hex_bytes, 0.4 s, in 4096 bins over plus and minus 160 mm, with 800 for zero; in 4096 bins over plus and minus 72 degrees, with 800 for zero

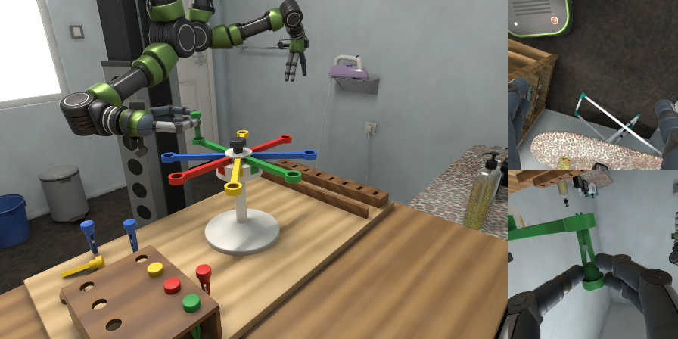R -149 194 726, 91 9 40, -39 -9 91, 13, tips 0 -17 145, 12 9 146, -12 17 146. L 169 189 1355, 0 100 0, 51 0 86, 126, tips 0 75 145, 12 -74 147, -12 -74 147. Base. Camera 449, -1 41 91, 100 3 0

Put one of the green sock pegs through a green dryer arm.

8827EE812800800800FF5800800800800800800800800800800800800800800800000800800800800800800800800800800800800
